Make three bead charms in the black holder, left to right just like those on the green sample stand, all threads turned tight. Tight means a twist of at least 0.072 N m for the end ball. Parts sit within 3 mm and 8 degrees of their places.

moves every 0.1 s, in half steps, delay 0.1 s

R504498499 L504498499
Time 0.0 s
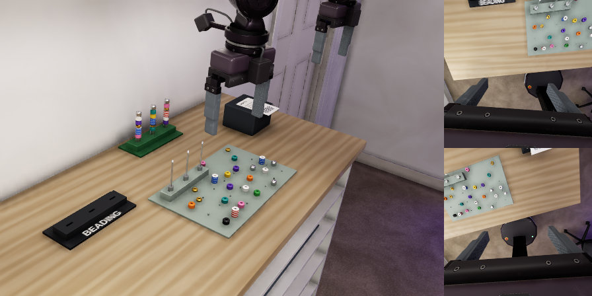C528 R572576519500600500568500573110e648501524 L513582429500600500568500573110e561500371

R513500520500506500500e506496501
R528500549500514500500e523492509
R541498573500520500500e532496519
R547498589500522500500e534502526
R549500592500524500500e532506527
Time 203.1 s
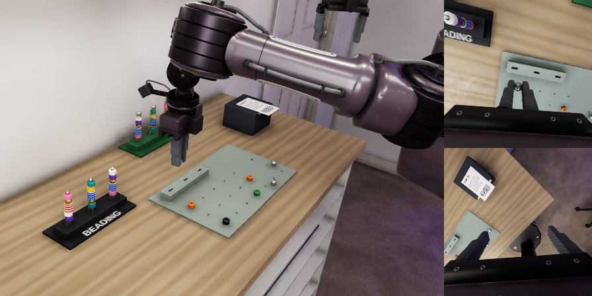C528 R585575562500600500597500524110e650503522 L486630473500600500539499592014e499540402

L420480433501464502500
L420478433499464503500
L420478433498466501500
L420478433500466500500
L421478435500464500500e501494502
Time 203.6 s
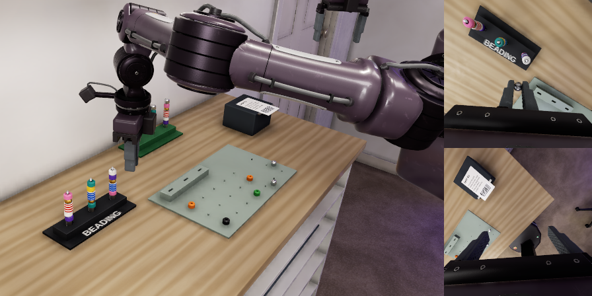C528 R585575562500600500597500524110e650503522 L463625454500600500506500600014e499541391

L425480437498466501500
L430480441498468501500
L443484451499474503500
L458488463499480503500
L475500476498488501500
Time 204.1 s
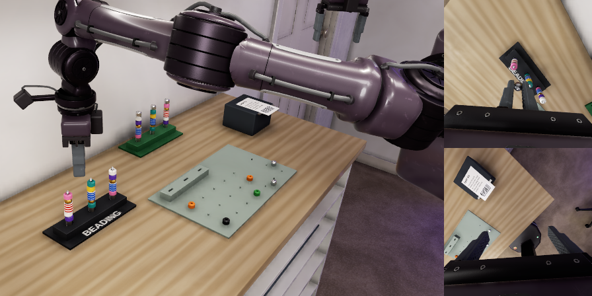C528 R585575562500600500597500524110e650503522 L442620438500600500475500597014e499541392

L491508489500494500500
L501506497
hold
hold
hold
hold
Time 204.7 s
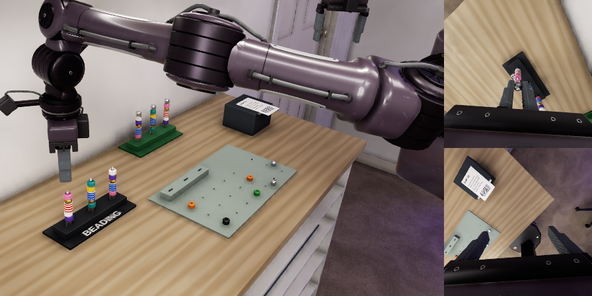C528 R585575562500600500597500524110e650503522 L438621435500600500469500595014e499542394

L507498500
L508496502
hold
hold
L504516499
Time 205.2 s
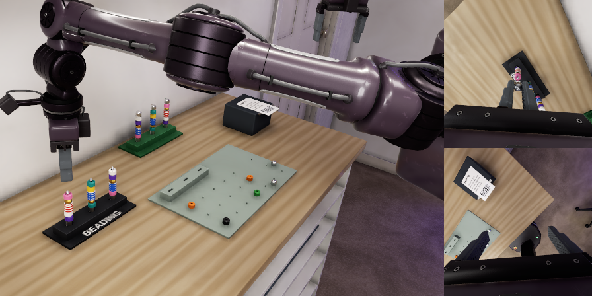C528 R585575562500600500597500524110e650503522 L438621435500600500469500595014e499542394

L503532498
L503530498
L504522499
L504516499
L504510499
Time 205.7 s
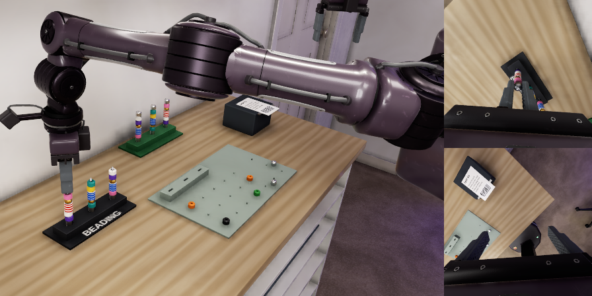C528 R585575562500600500597500524110e650503522 L438628435500600500469500595014e499544394

L504504499
hold
hold
hold
L504500499500544500500
L504500499500588500500e502486513
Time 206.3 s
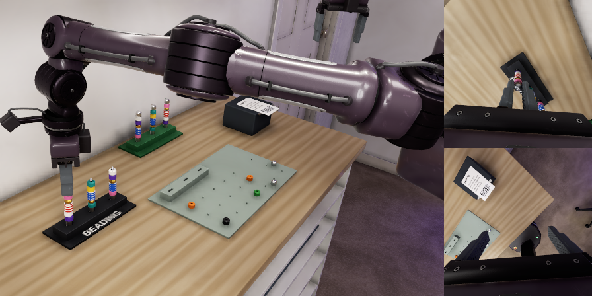C528 R585575562500600500597500524110e650503522 L438629435500600500469500595014e498545394

L504500499500602500500
L504500499500604500500
L503500498500604500500
L503500498500604500500
L504500499500604500500
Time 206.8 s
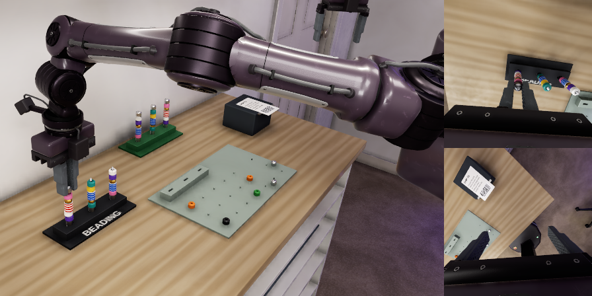C528 R585575562500600500597500524110e650503522 L438629435500600500556500583014e499542395

L504500499500604500500
L504500499501606502500e498502508
L504500499501606502500
L503500498500604500500
L503500498500602500500e499506513
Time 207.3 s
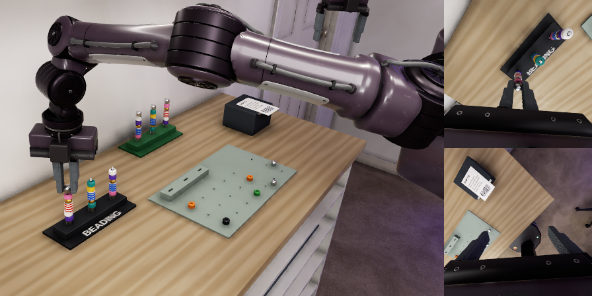C528 R585575562500600500597500524110e650503522 L438629435500600501600500497014e499540395

L503500498500602500500
L503500498500604500500e500506507
L504500499501604502500
L503500498501602502500e498506508
L503500498500604500500
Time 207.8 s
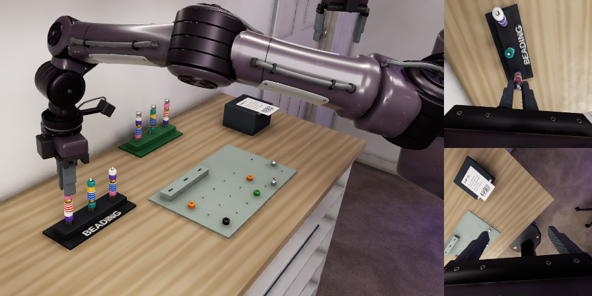C528 R585575562500600500597500524110e650503522 L438629435501600500553500415014e499540395

L504500499500604500500e499504513
L504500499501602502500
L503500498501602502500e498506508
L503500498500604500500
L504500499500604500500e500500514
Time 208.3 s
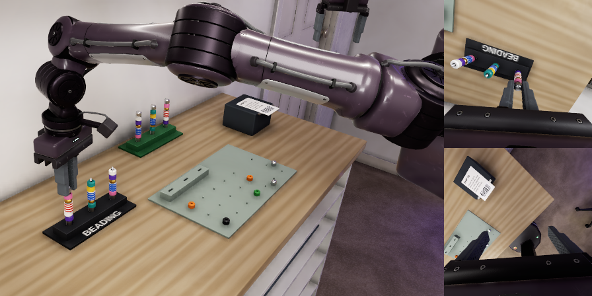C528 R585575562500600500597500524110e650503522 L438629435500600500458500409014e499540395

L504500499500604500500e499506510
L504500499500602500500
L503500498500602500500e499502510
L504500499500604500500
L504500499500602500500e498506508
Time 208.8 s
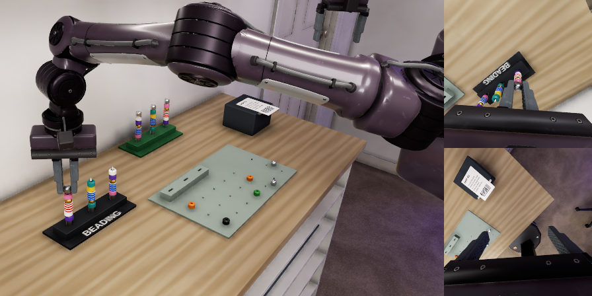C528 R585575562500600500597500524110e650503522 L438629435500600500401500486014e499540395

L504500499500596500500
L503500498502560499500
L503500498500520500500
hold
hold
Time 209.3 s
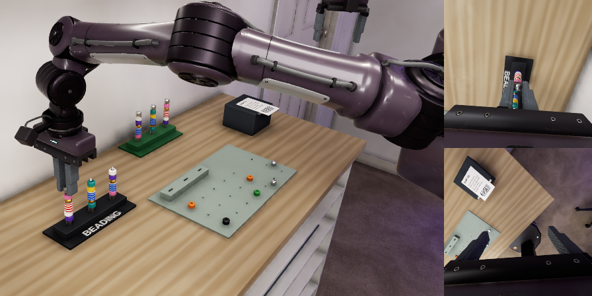C528 R585575562500600500597500524110e650503522 L438629435500600500413500549014e499539395

L503500498500500500510
L503500498500500500508
hold
hold
hold
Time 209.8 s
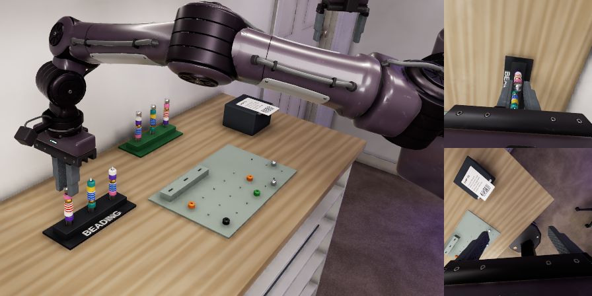C528 R585575562500600500597500524110e650503522 L438629435500600500413500550024e499540395

L504496499
L504494499500490500500
L504492499500474500500
L504492499500448500500
L506494498500418500500
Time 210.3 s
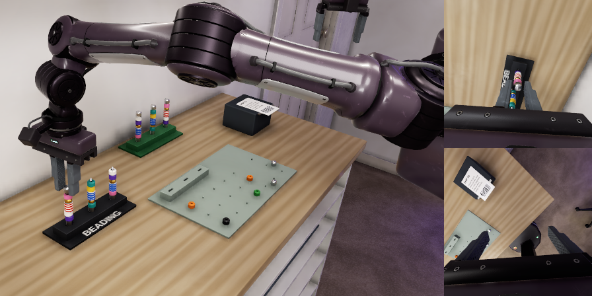C528 R585575562500600500597500524110e650503522 L438629435500600500407500537022e499540395

L504498499500398500500
L504498499500392500500
L504498499498390501500
L503498498498390501500
L505498497500392500500
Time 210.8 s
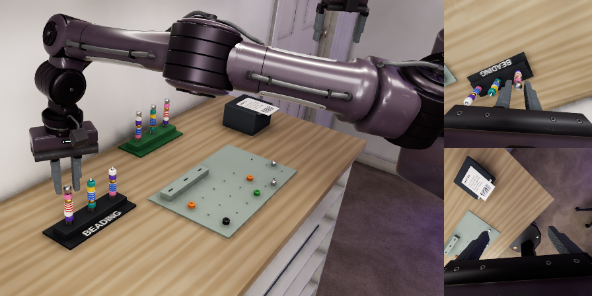C528 R585575562500600500597500524110e650503522 L438628435500600500418500443022e499543394

L506498498500392500500
L504496499500392500500e501498512
L504498499500392500500
L504496502498390501500e501498512
L504498499498390501500
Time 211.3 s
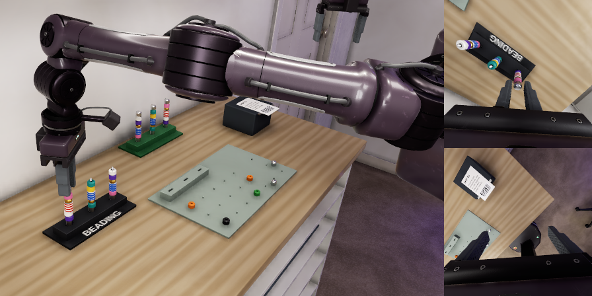C528 R585575562500600500597500524110e650503522 L438629435501600500508500400022e498545394

L503496501501392502500e499500510
L505498497500392500500
L504496499500392500500e499502510
L506500498500390500500
L504498499500390500500e499504513
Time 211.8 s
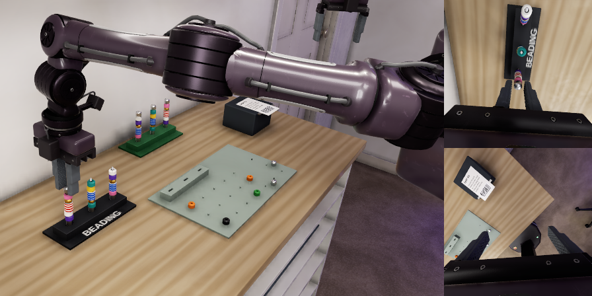C528 R585575562500600500597500524110e650503522 L438628435500600500590500457022e498545394

L503498498500392500500e500496514
L503496501500392500500
L506498498500390500500e499504513
L506498498500392500500
L504496499500392500500e499502510
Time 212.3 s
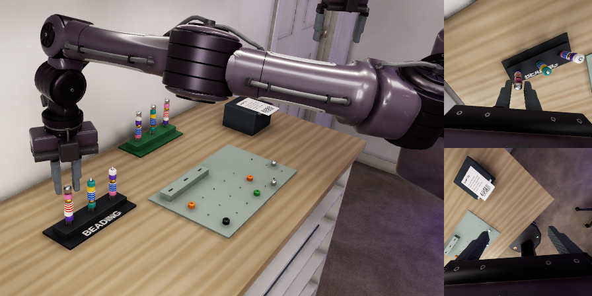C528 R585575562500600500597500524110e650503522 L438629435500600500583500556022e498545394

L504498499500390500500
L504498499500392500500e500498514
L505500497500392500500
L504496499500390500500
L504498499500416500500
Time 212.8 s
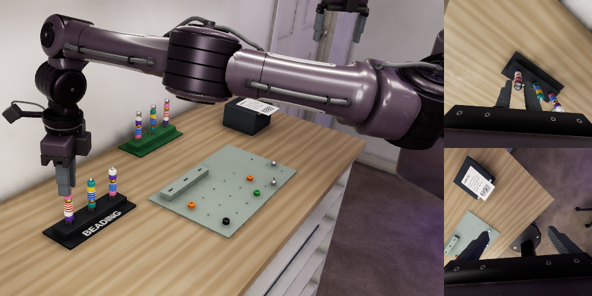C528 R585575562500600500597500524110e650503522 L438628435500600500493500600022e498545394

L504498499500460500500
hold
hold
L504496499500502500487
hold
hold
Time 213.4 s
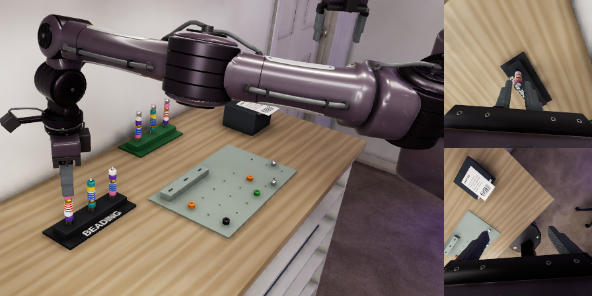C528 R585575562500600500597500524110e650503522 L438628435500600500465500594022e498547394

hold
hold
hold
L504498499501502502500
L504498499501516502495
